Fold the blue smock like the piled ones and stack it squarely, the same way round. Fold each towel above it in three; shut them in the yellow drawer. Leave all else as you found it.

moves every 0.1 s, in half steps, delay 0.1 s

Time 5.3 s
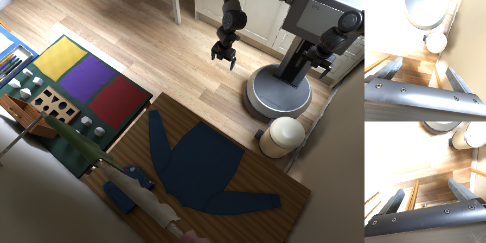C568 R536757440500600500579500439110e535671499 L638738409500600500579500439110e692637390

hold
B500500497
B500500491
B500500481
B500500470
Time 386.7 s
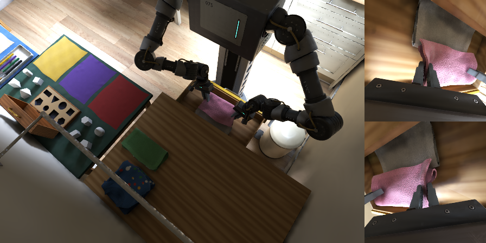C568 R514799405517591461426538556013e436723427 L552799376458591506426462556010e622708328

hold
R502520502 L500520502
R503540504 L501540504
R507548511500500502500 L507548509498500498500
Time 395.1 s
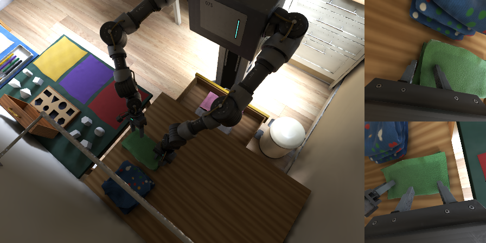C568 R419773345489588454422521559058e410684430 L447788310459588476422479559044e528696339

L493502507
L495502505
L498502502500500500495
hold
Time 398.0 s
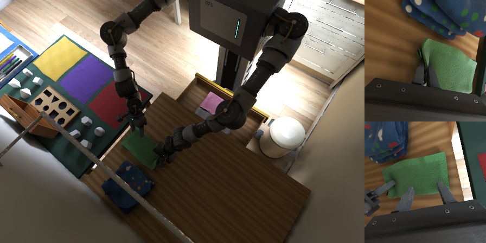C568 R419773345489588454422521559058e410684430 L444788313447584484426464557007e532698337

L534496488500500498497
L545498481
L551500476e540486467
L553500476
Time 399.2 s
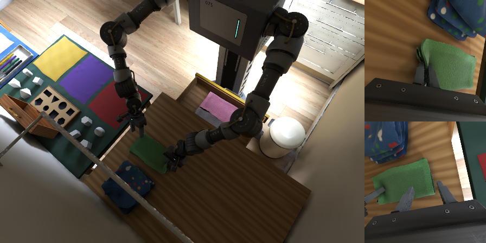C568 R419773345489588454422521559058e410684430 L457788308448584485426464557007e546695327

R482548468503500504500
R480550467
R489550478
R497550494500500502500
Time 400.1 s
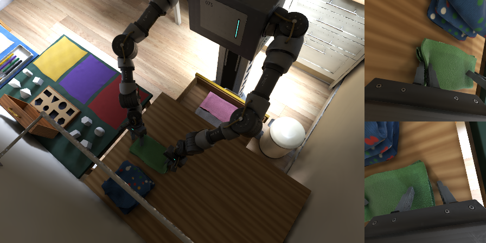C568 R415788338486588455422518559058e420694422 L457788308448584485426464557007e545695327

R509502493497500494500
R511502493
R505502495498500498494
hold
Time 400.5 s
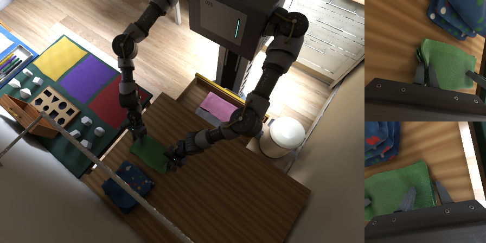C568 R416788337488588454422520559050e420695422 L457787308448584484426465557007e545695327

hold
hold
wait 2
R505502495495500495492
R509500493493500491500
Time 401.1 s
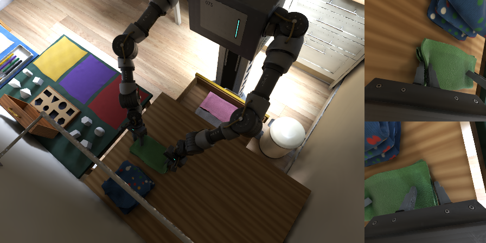C568 R416788337488588454422521559044e420695422 L457788308448584484426464557007e545695327

R509502493
R507504495497498496500
R500502498498500500495
R500502500
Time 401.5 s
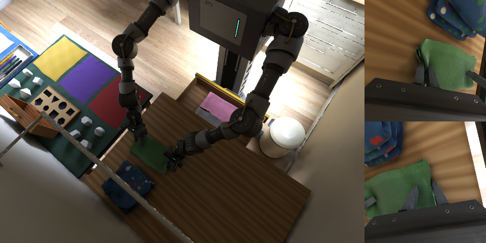C568 R417788336492587451423526558036e419696424 L457788308448584484426465557007e545695327

R500500500500500500497
hold
hold
R504502497495500493492
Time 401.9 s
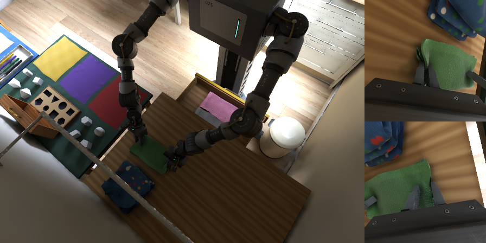C568 R417788336492587451423526558029e419696424 L457788308448584485426464557007e545695327

R509502493491500489500
R507504495493500491497
hold
hold
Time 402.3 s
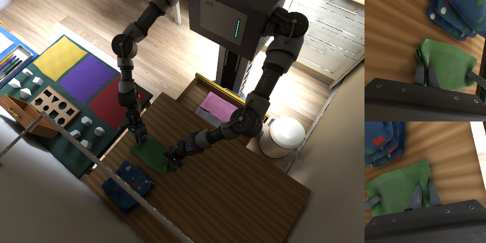C568 R419788335496585447425532557019e418697426 L457787308448584484426465557007e545695327

hold
R502502498498500498492
R502502496499500496500
R502504498499500496494
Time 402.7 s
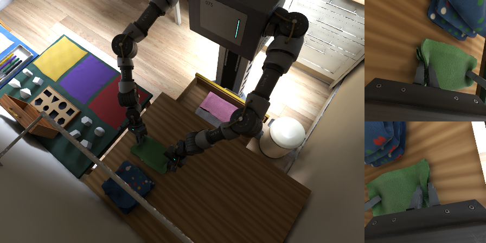C568 R419788335497585447425533557015e418697426 L457788308448584485426464557007e545695327

R504504497497500496500
R504504499498500498494
hold
hold
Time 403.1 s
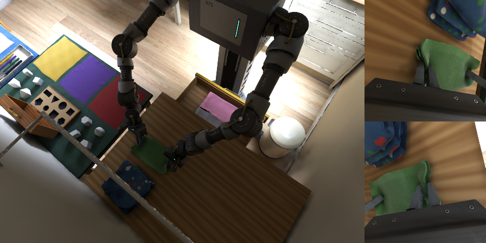C568 R419788335499584445426536556013e418698427 L457788308448584485426464557007e545695327

hold
R507484507 L502488502
R514468516 L505474507
R520460519 L515464512502500502500
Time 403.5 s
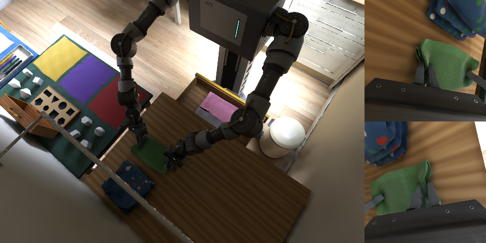C568 R420786335499584445426536557013e417698427 L458786308448584484426465557007e546695326

R524464521498500498500 L524466517
R528468520 L528470518502500502500
R530472522498500498500e480480518 L530472520
R541482527500498498500 L543482530
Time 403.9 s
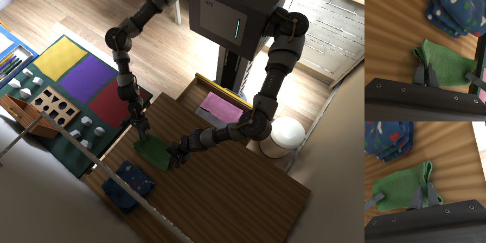C568 R425779339500583445426537556013e412693432 L462780311447583485426463556007e552690322

R556492537 L556492539502500500500
R565498544 L565498544504502500500
R567498545500500498500 L565498544
R567500545 L565498544e552494484
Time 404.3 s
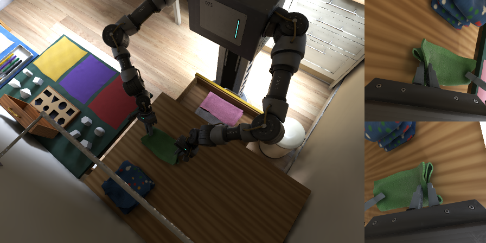C568 R436778347501583445426538556013e409692435 L473778319447584487426462556007e562688317

R565500544502498496500 L565500544502500498500e548496488
R563500544 L563500544504500499500e548496490
R563498542 L563500544e549502492
R567500545502500498500 L565500544502502500500e551500492
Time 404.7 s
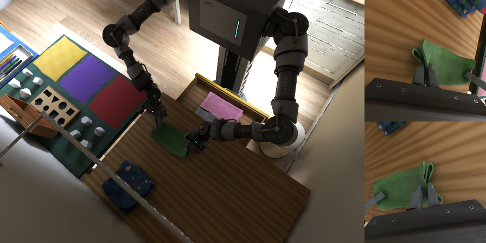C568 R449777356503584446426538556013e408694437 L486778328447584488426462556007e573687315

R565498544 L565500542502502500500
R565498544502498498500 L565500542502502498500
R565500542500498498500e509510489 L565500544
R565500542500498498500 L565500544504502499500
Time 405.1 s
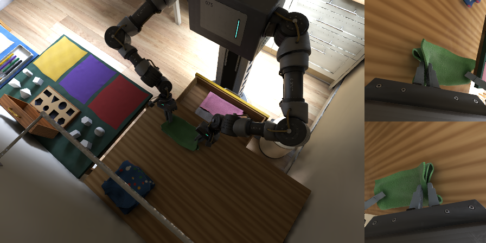C568 R462777365504584446426539556013e409696437 L499777337448584489427462556007e583688314

R560500540 L559500542
R539498527502500498500 L539500525
R517500512 L517500512
hold
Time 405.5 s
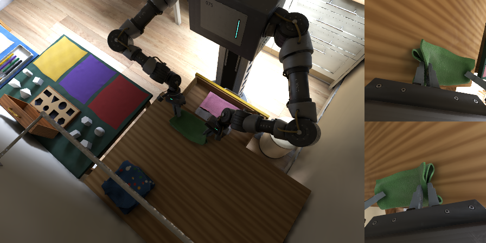C568 R472777372505585447427539556013e412699434 L509777343448585491427461556007e592689314

hold
hold
hold
hold
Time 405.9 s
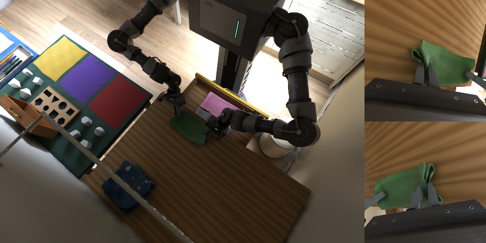C568 R472777372505585447427539556013e412699434 L509777343448585491427461556007e592689314

hold
R522502517500498498500 L522500517502500500500
R546502534502498498500 L544502532504502499500
R561502544504498499500 L561504542e540504505
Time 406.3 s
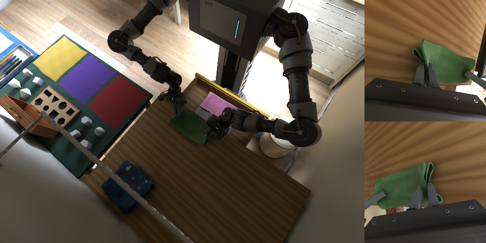C568 R475778374506585447427540555013e412699434 L512778345448585492427461556007e593690314

R563502542504498499500 L561502542502502498500e539506507
R559504542504498497500 L561504544504502497500
R557504541504498497500 L559504542504502497500
R557504543 L557504541504502497500
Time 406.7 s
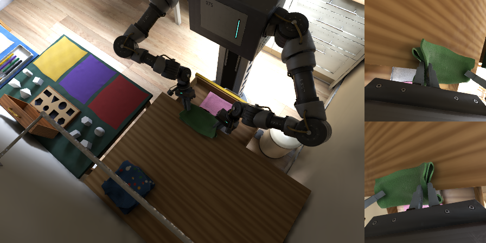C568 R487778382508586450427540555013e418703429 L524778354450586494427461556007e602691315

R559504544504498499500e548510454 L559504542504502499500
R559504542504498497500e552506454 L559504542504502499500
R559506542504498497500 L559506542504502499500
R554516539504498499500 L551516541504502497500
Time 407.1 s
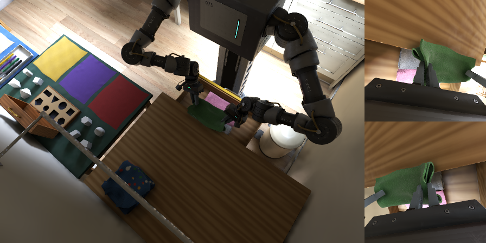C568 R499779391511587452427540555013e427705421 L536779362451587497427461556007e613694319

R546526538504498499500 L546526538504502497500
R542534535504498499500 L542532535
R540538535504498497500 L540536533502502498500
R531542528 L531542528502502498500e523530525
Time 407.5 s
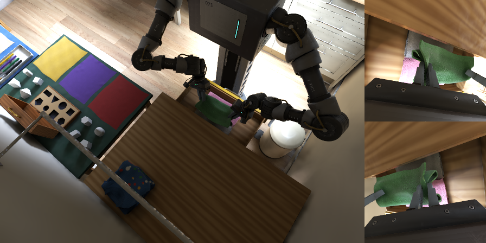C568 R508784398513588454427539556013e437711417 L545784370453588500427461556007e623700324

R520550521502500500500 L520550521500500498500
R512554516 L512554516
R510554515502500502500 L512556516498500498500
R510558515 L514560516498500498500
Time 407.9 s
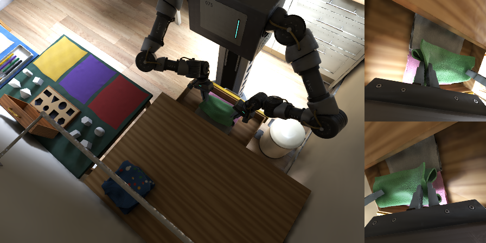C568 R512795403512589456426538556013e439720423 L550794374454589500426462556007e626707329

R512560518502498502500 L514560516498500498500
R513556522502500502500e519510496 L518556520
R517544524e525510491 L517544522
R514524518e517506492 L514526518
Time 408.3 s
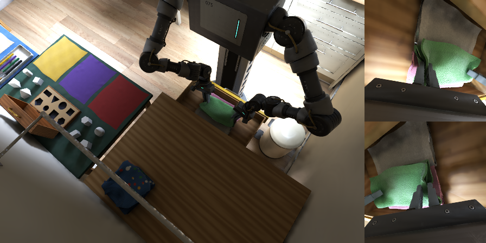C568 R515806406511590457426536556013e441724425 L553806378456590499426464556007e626715334

R507510509e506504497
hold
L500500500
hold
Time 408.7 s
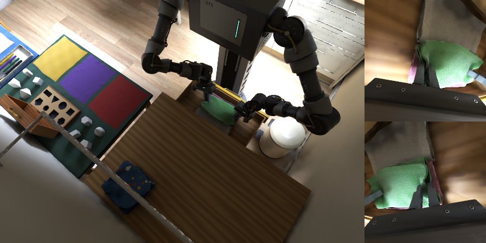C568 R516808408511590457426536556013e443725424 L554808379455589499426464556007e627718336

R497498506502500502540 L504498497497500496540
R489496511505500507540 L513494492493500491540
R482492516509500509540 L520492486491500489540
R478490515509500511527 L522490483491500489540
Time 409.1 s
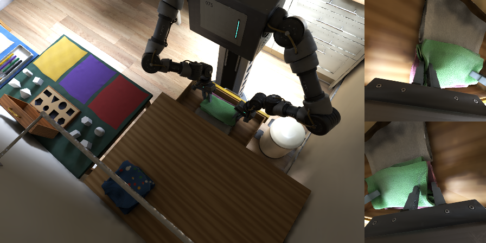C568 R515808409508591459425533557038e442727426 L556808378459591497425468558016e627717336

R474488517507500511500 L523488481493500491535e503482488
R469486518505500509500 L525486477495500493500
R471470519504500502500e502512514 L527470477499500494500
R478444513504498497500e505454440 L521442480504502497500
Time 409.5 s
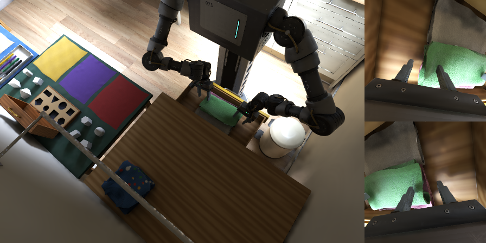C568 R510805413503593463423526558058e443735435 L560806375464593493423475559058e628714334

R477430503503498494500e499412397 L512428485508502499500
R473434493503498494500e481402411 L503436490510502501500
R471444490501498492500e464414449 L497444496510502501500
R471446490501498492500e454422468 L492446497510502501500
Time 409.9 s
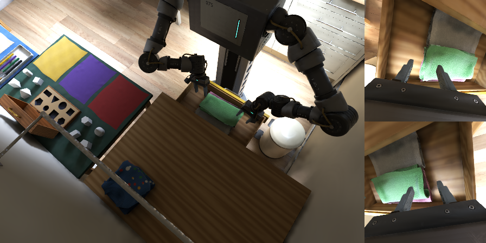C568 R505792413508593465423528558058e441722423 L563792371464593498424472558058e632702330

R476458495501500494500e462442479 L492456499
R490476497500500496500e481468490 L498478500504500500500
Re492490497
hold
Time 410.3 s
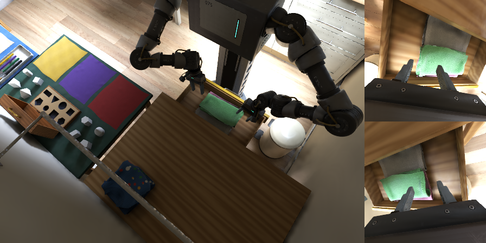C568 R501785412512593465424531557058e435711418 L562785371464593502424469558058e632695327

hold
R480492500e484474496 L498502516503488504492
R462482497502500502500e471452490 L498502530507476511500
R454476494e462446499 L503502539508470513500
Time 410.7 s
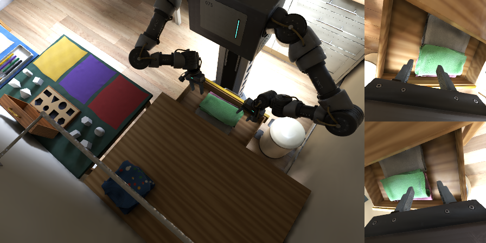C568 R499784412511593465424531557058e434709418 L561785373462592502422467553058e633695328

R456476497504500502500e460458513 L505500537508468513500
R456478497503500504500 L503500537509468511492
R454476496 L501500536509468511500
R454476494502500502500 L501500536508470513492
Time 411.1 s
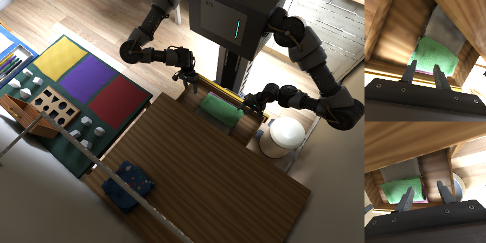C568 R490779411509594467423528558058e426699419 L562786381454589498416457533042e641704336

R454476496502500502500 L504502535508470513500
R454478496501500504500 L504502535508468513493
R456478497502500502500 L506502535508468513500
R456478495504500502500 L506502535509468511500
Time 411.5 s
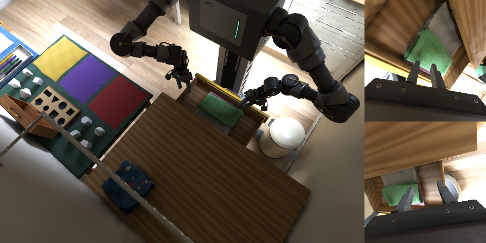C568 R481774410507594468423526558058e417693424 L563786388448585493415448511027e646714348

R454476494 L504502535509470511500
R454476494501500504500 L503504539510472515500
R454476496501500504500 L505508539512476518500
R456476497501500504500 L505510541512478520500
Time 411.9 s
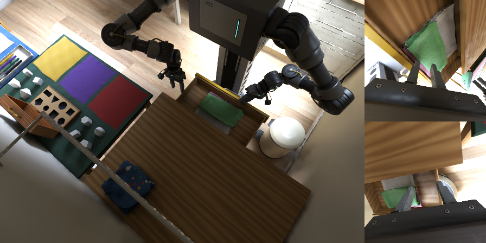C568 R472770409505595470422523559058e410686431 L564786395442580488420440490027e649723361

R458478497504500502500 L505510541512478520500e502520534
R472486497 L503510543514478520500
L503510541514478518500
L505512541514478518500
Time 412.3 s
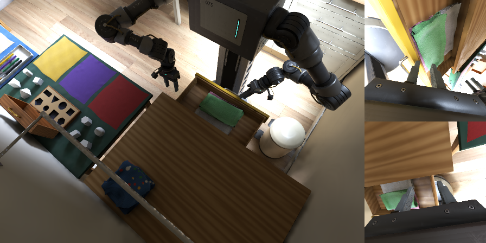C568 R465766409504596471422521559058e404680437 L564788402434574486430433475027e650726368

L507510539512478518500
R500500500 L505510539512480520500
L505510541514478520500
L505510541514478518500e511512558
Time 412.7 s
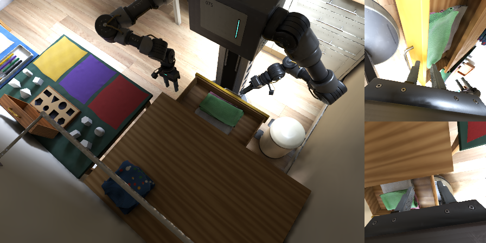C568 R465766409504596471422521559058e404680437 L566791411426565481447427458027e651731377

L503512539510480517500e512512562
L496526530498488518500e506516565
L487540523486496518500e490526563
L481548520478500517500e480530566
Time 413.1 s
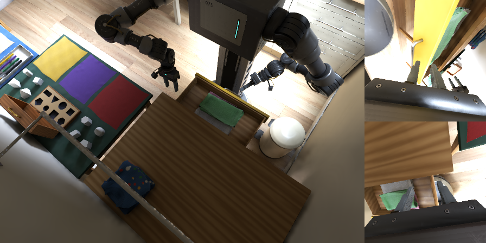C568 R465766409504596471422521559058e404680437 L565795418421556474462422450027e652734389

L479550520478500517500e477528572
L482550518478500517500
L482548516478500515500e467528572
L475536505485500510500e473520553
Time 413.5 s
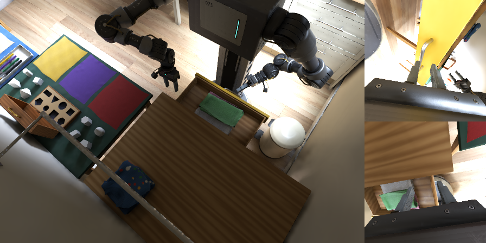C568 R465766409504596471422521559058e404680437 L561805422415540466473411464027e648739403

L470524494
L468516486
L468512486
L479508491
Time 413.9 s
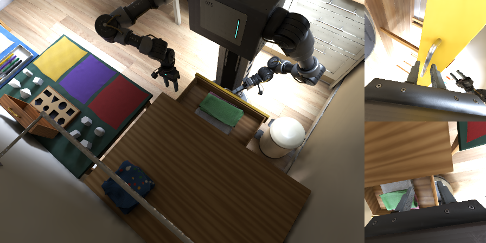C568 R465766409504596471422521559058e404680437 L555810421414536464476409468027e643743409

hold
hold
hold
hold
L500500500500500500473
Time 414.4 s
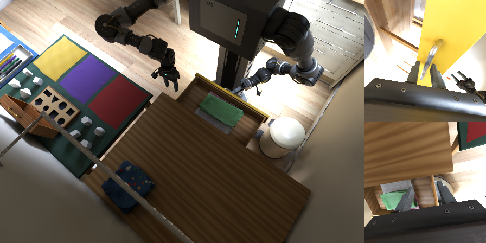C568 R465766409504596471422521559058e404680437 L554810421414536464475409467027e641744409

hold
hold
hold
hold
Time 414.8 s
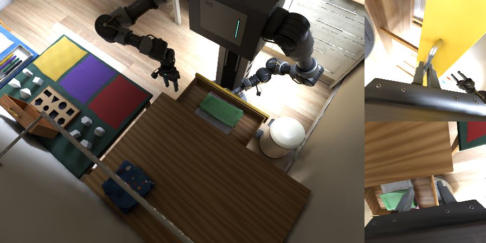C568 R465766409504596471422521559058e404680437 L554810421414536464475409468010e641744409

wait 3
L490500487
L479500471
L464500453
L457500442
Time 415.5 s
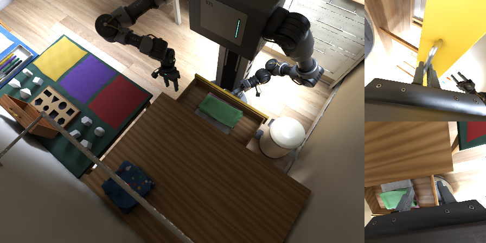C568 R465766409504596471422521559058e404680437 L552810419414536465475409467010e641744407

L453500438
L453500438
L455500440
L455500438
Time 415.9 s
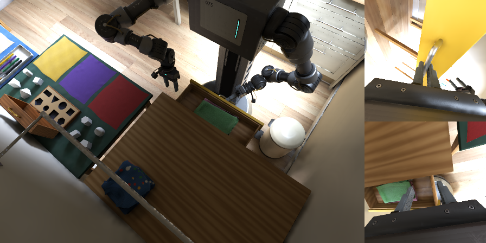C568 R465766409504596471422521559058e404680437 L544810409414537465475409467010e638746400

L455500438
L453500438
L453500438e473508458
L455500438e471508458
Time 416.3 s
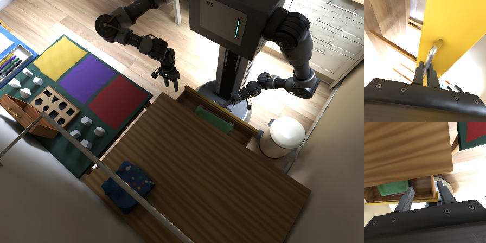C568 R465766409504596471422521559058e404680437 L536810398414536465475409467010e635747393

L455500438
L457500440
L471500458
L487500478
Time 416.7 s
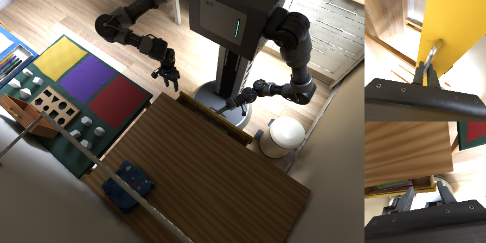C568 R465766409504596471422521559058e404680437 L527810387414536465475409467010e630748386

hold
hold
L481500471
L466500449
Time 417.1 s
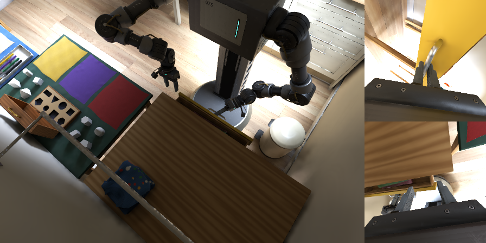C568 R465766409504596471422521559058e404680437 L527810386414536465475409467010e629748385

L454500434
L454500434
L456500436
L457500438
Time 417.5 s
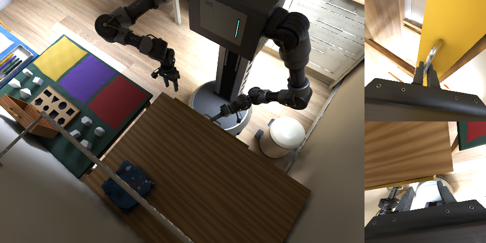C568 R465766409504596471422521559058e404680437 L518810375414536465475409467010e625749380

L463500443
L468500450e473500472
L476500463e479500477
L485500472
